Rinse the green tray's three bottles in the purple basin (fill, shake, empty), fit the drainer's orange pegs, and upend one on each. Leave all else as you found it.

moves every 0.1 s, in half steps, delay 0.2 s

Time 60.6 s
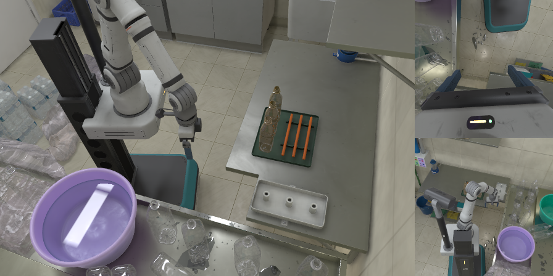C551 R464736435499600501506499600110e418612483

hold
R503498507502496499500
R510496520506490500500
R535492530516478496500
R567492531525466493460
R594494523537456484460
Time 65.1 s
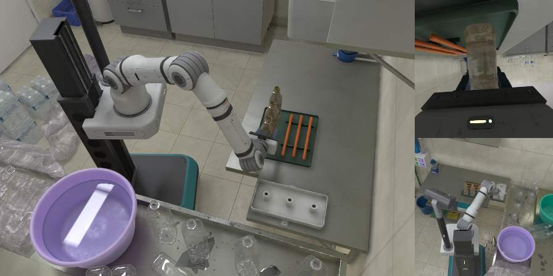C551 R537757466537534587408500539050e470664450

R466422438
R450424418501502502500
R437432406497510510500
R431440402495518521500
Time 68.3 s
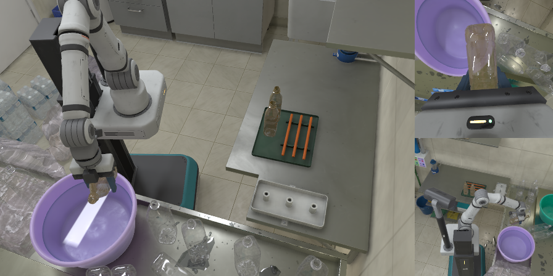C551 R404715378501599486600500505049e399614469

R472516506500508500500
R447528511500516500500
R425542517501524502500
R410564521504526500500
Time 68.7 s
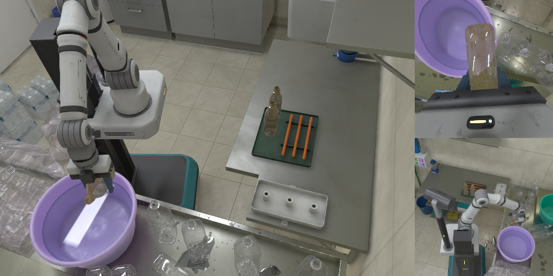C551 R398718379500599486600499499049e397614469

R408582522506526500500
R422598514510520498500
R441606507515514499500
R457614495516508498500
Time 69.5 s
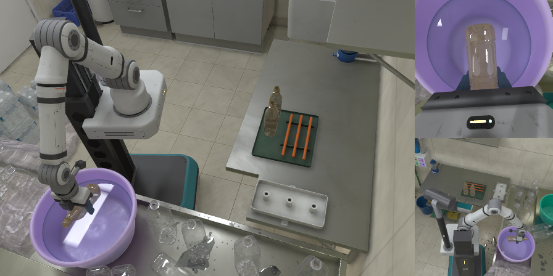C551 R372759381501600505597500478049e384632440

R487592488510500498500
R493578492506500500500
R496572495504500499500
R497558499
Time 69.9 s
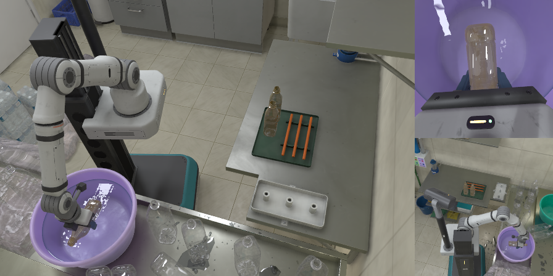C551 R369777378503599513597500477050e381644428

R500540500
R501520502
R501508502
hold
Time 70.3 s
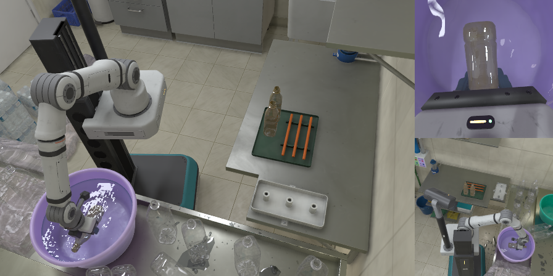C551 R369788378503599514597500478050e379653422

hold
hold
R501488497493500503500
R500474494481500505500
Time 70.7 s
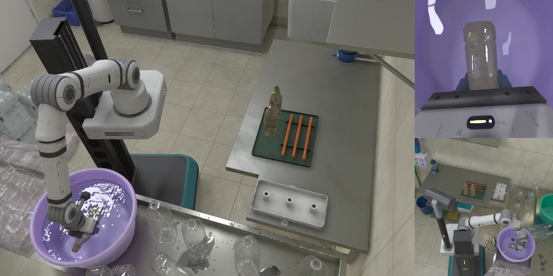C551 R369789378503599514597500478050e379654421

R498450490464500507500
R498430488448500511500
R497408486441500513500
R497396486437500515500
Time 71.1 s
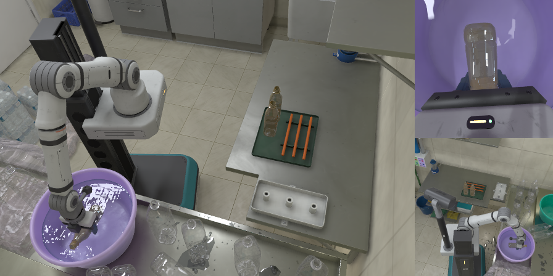C551 R368779376498599489597500477050e381642430

R496386489437500515500
R499380496441500513500
R502380506445500514500
R502390512451500512500
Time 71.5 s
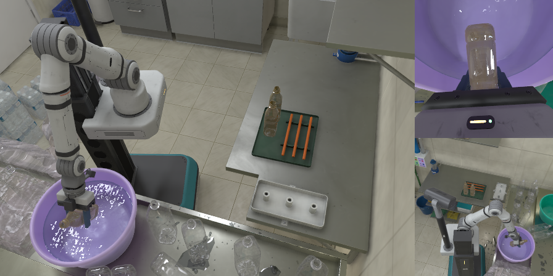C551 R368756374488584447597500478050e385625449

R502420512465500509500
R502438512478500504500
R506406528490500502500
R510364545
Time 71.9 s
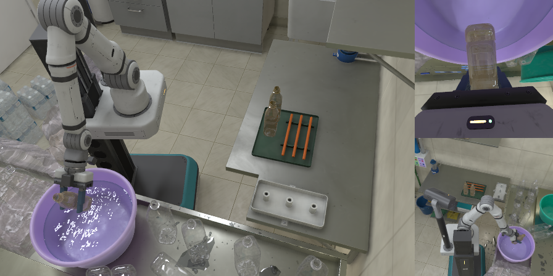C551 R368738376483565426597500478050e388617462

R509392541
R505464513
R494560472
R489624453
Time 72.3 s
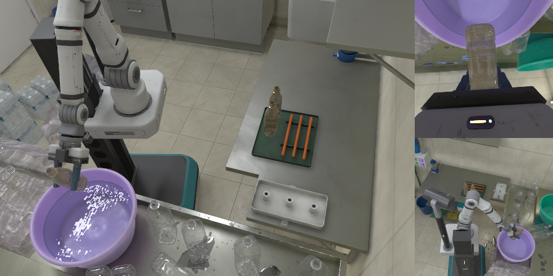C551 R370719383483564425597500478050e393610485

R490610463
hold
R506446521
R510374545
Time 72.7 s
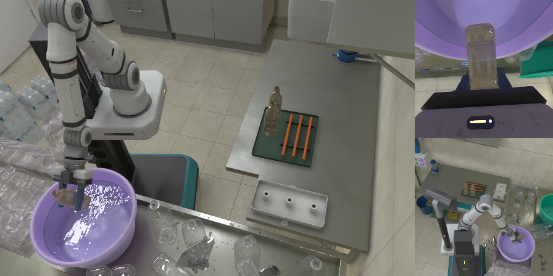C551 R368738376483564425597500478050e388617462

R510384543
R504446522
R495540481
R490616455
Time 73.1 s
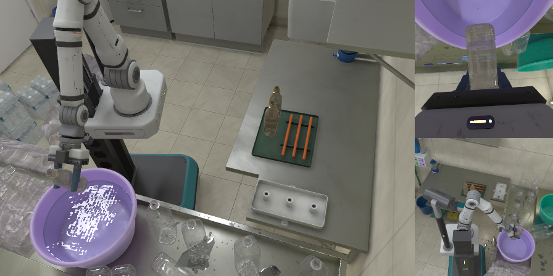C551 R370719383483564425597500478050e393610485

R491618459
R497562480
R504466516
R510384543
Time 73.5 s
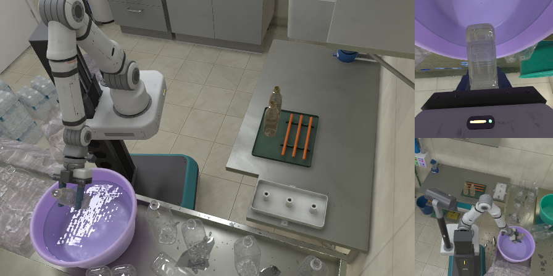C551 R368739375483564425597500478050e388618462

R510376545
R505430526
R498522488
R491604459
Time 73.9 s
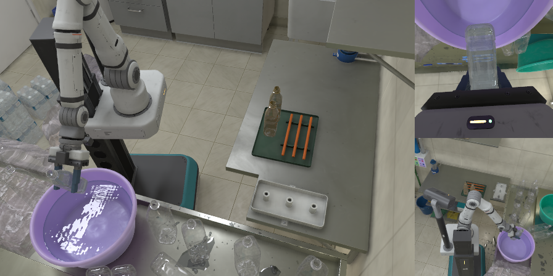C551 R370719383483564425597500478050e393610485

R490622457
R495572476
R501486508
R508398540
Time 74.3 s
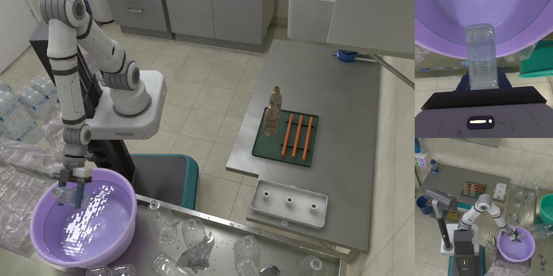C551 R368738375483565426597500478050e388618462

R511372547
R507418531
R501500497
R492590462
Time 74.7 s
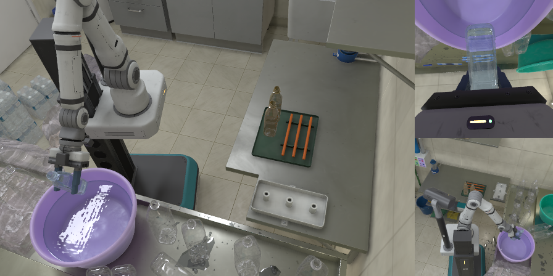C551 R370720383483564425597500478050e392611481

R490626455
R493588470
hold
hold
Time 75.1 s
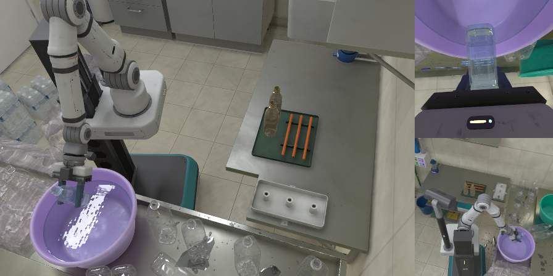C551 R368739375483565426597500478050e388618462

hold
hold
hold
hold
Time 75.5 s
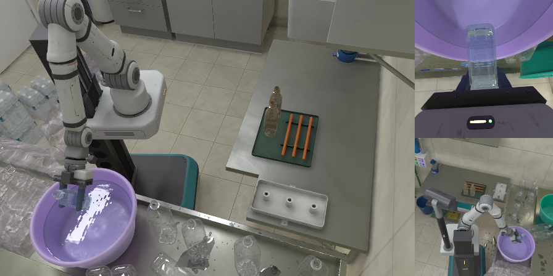C551 R368738376483564425597500478050e388618462

hold
R500498496498506494500
R503498490493512486500
R508498480486522473500
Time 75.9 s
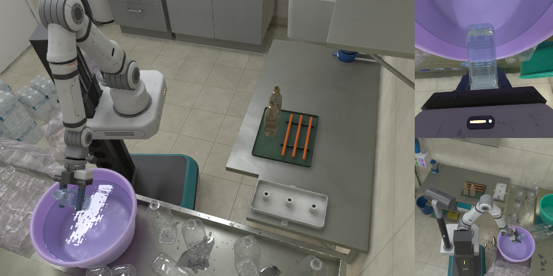C551 R368738376483564425597498476050e388618462

R510498471480532458500
R513498461473542444500
R514496456467548433500
R516496456465550428500
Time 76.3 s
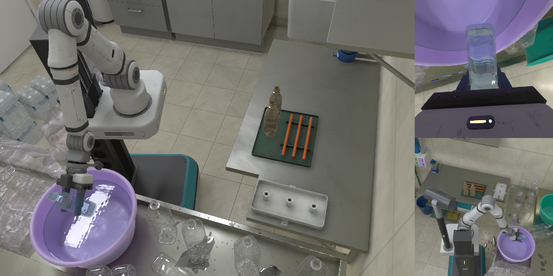C551 R370738371483559421588473460050e388619458

R518496457464548426500
R519498459465544423500
R518498461464542421500
R512496470465538423500
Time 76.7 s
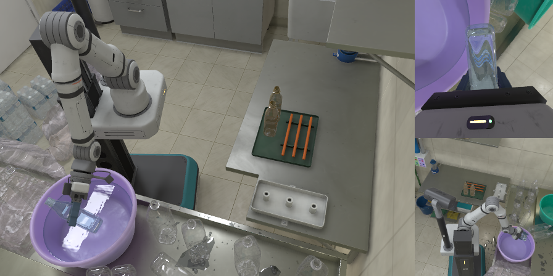C551 R374738360481546413535421450050e390625448

R508496476464534426500
R499494481463530424500
R494494485462528420500
R492494490461526418500
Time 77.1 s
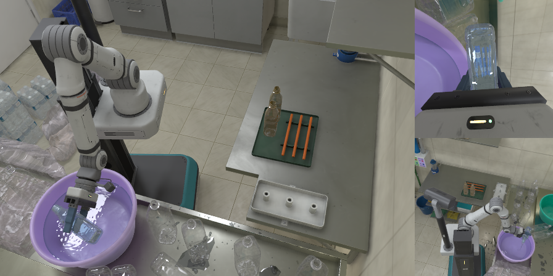C551 R376738354480533408474407472050e391631440

R492492495461524418500
R492494496465518428500
R495494498469512441500
R497494499480508458500
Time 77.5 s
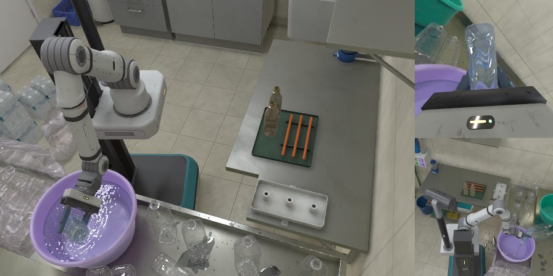C551 R374737352478520404425434504050e390636435

R499496498488504473500
hold
R500500500499500496500
hold
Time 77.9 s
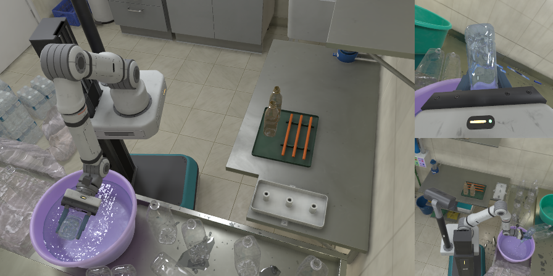C551 R373736352478514403413453513050e389638433

hold
hold
hold
hold
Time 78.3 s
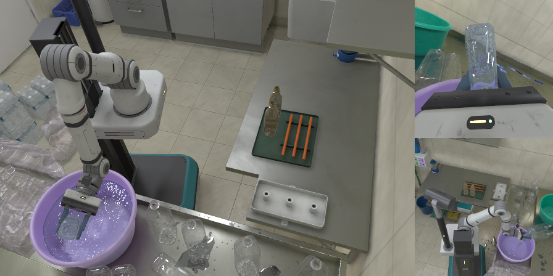C551 R373736352478514403412454513050e389638433

hold
hold
hold
hold
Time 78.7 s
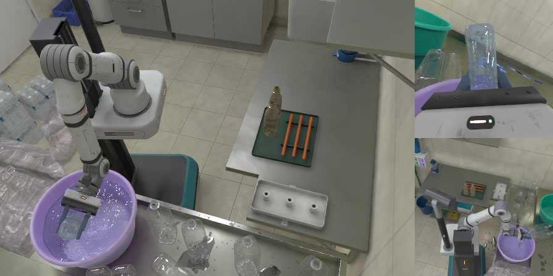C551 R373736352478514403412453513050e389638433

hold
hold
hold
hold
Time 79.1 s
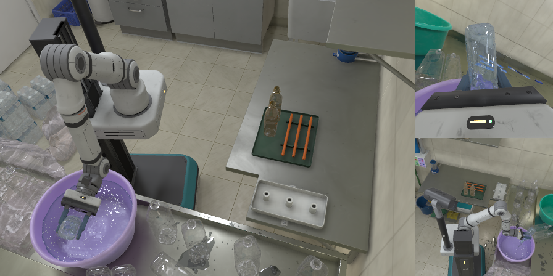C551 R373736352478514403412453513050e389638433

hold
hold
hold
hold
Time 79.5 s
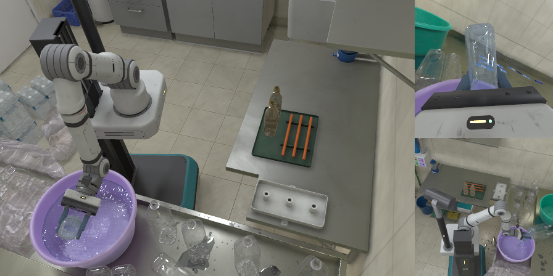C551 R373736352478514403412453513049e389638433

hold
hold
hold
hold
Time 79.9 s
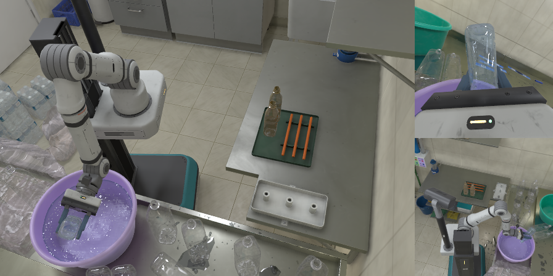C551 R373736352478514403412453513049e389638433

hold
hold
hold
hold
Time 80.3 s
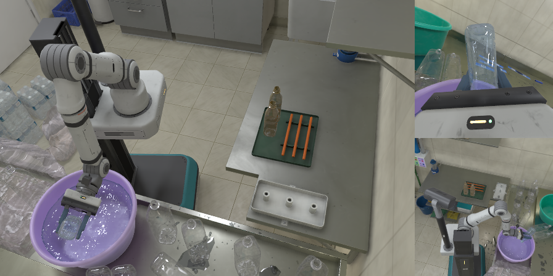C551 R373736352478514403412453513049e389638433

hold
hold
hold
hold
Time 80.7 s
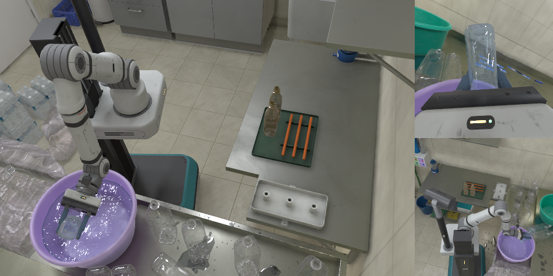C551 R373736352478514403412453513049e389638433

hold
hold
hold
hold
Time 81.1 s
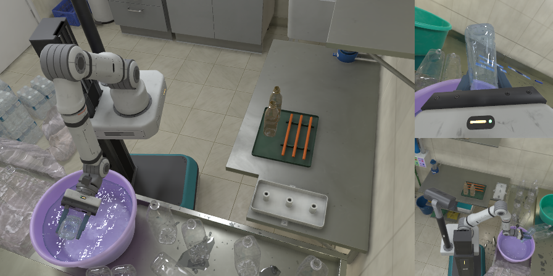C551 R373736352478514403412453513049e389638433

hold
hold
R500496500503500509500
R503494501508498521500
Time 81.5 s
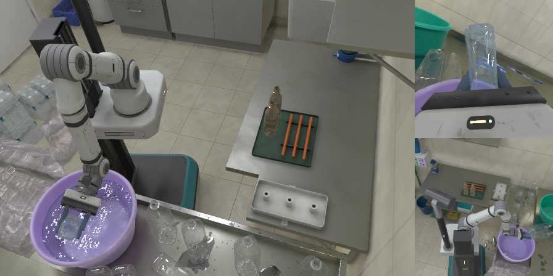C551 R373736352478514403412453513049e389638433

R505492502517494539500
R508490504525490555500
R513486506532484574500
R516484509537480589500
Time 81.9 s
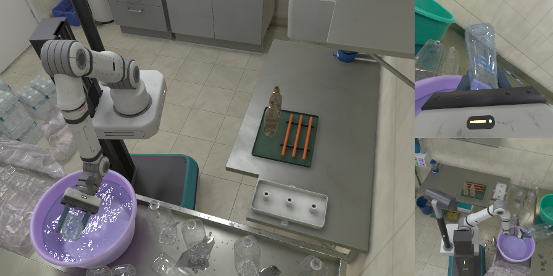C551 R374734352478519404428431503049e390634436

R519480512541474593500
R528474517541470592500
R553454527531464582500
R584436537519458568500
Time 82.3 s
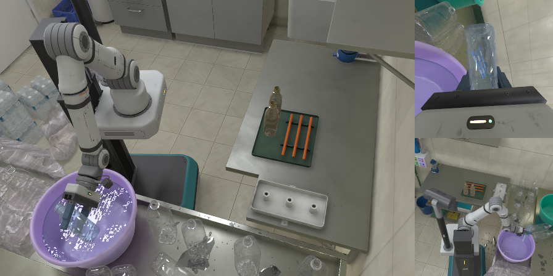C551 R379730355479532407487405471049e393626446

R615432540506456545500
R638440538497456527500
R653450533492456518500
R659454532491454516500
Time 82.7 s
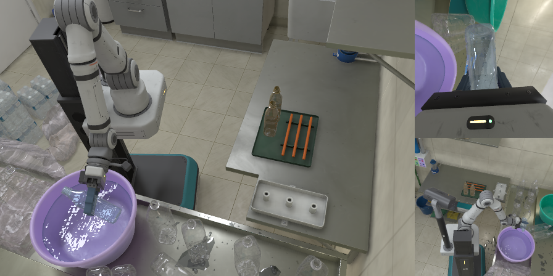C551 R401717363496533406532411468049e400616464

R661458536489452517500
R661462538489450517500
R662466540487450516500
R661468543485450516500
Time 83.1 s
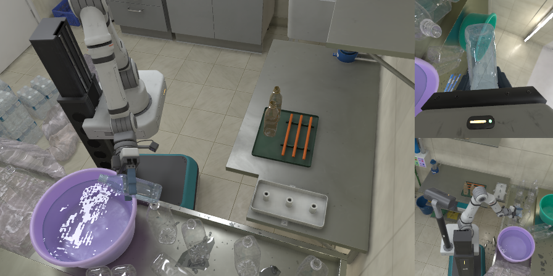C551 R435708370524527407551415488049e406613473

R660470547483450517500
R662472551481450518500
R659474554480450516500
R658474558478450515500
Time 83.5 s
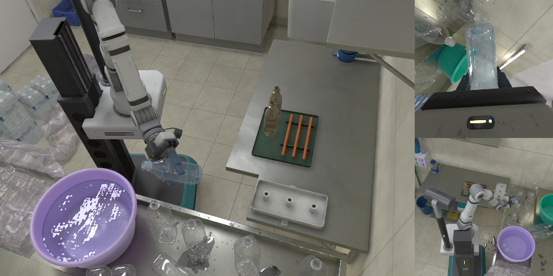C551 R468702380552522418561423518049e412613476

R656476564478450515500
R654478569475452514500
R651480572473454512500
R648482577472454510500
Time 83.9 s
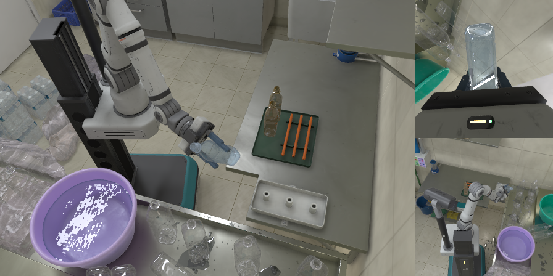C551 R497697392573518434558434547049e417614477

R647484584471454509500
R642486590470456507500
R636488597470456507500
R632490602470456505500
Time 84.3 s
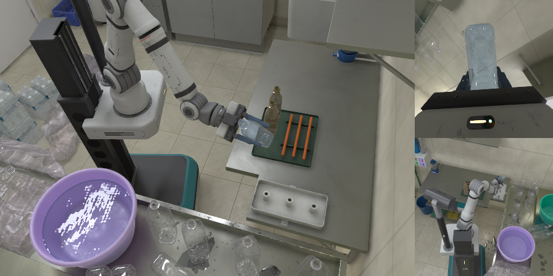C551 R532693411591512461540454579049e430618476

R626494609469458503500
R620496615470460500500
R612498623470460500500
R603502628471460498500
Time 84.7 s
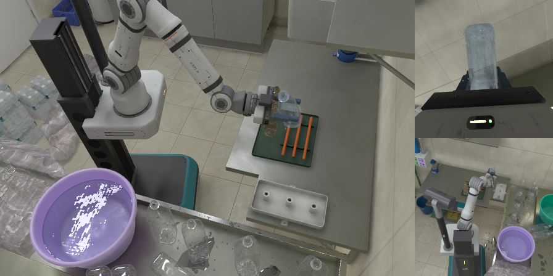C551 R558691434599509487515475596049e441622477

R593508636473462497500
R583512644473462497500
R570514649475462496500
R559518653478464498500
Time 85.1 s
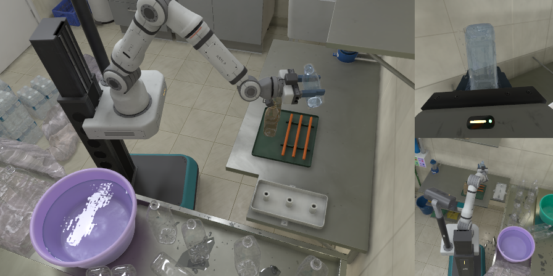C551 R578692462599508512488495599049e453628481

R545526656480466497500
R534532660480466499500
R519536659485466499500
R508540659487468500500
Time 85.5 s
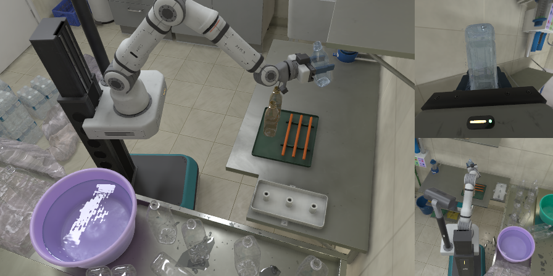C551 R588697495593510535464512592049e462633489

R495546658493472505500
R484550653498476507500
R474556648502476510500
R468564644502476510500
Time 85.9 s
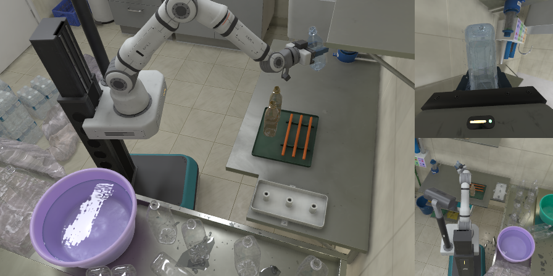C551 R588707528584515553445516582049e468637500

R460574639500478513500
R453582633499478513500
R451592621497480516500
R451604608497482516500
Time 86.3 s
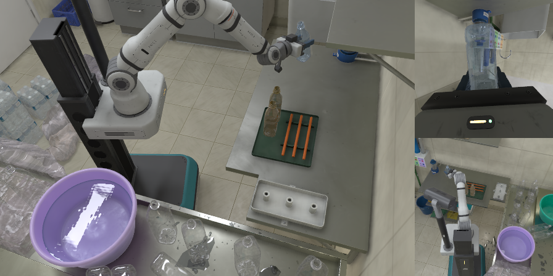C551 R580722558572522566431510572049e473642512

R456616587497486516500
R464618563497488516500
R478598534497492514500
R488572515497496510500
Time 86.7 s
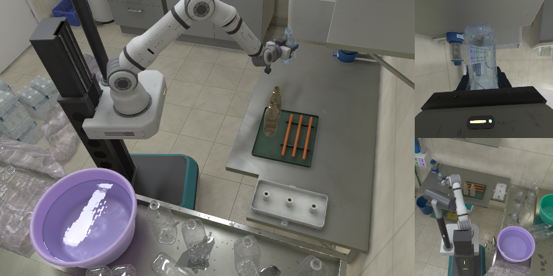C551 R571746577562531573423503564049e479653522

R495546504
R498532501
R500524500
R502518499500500500516
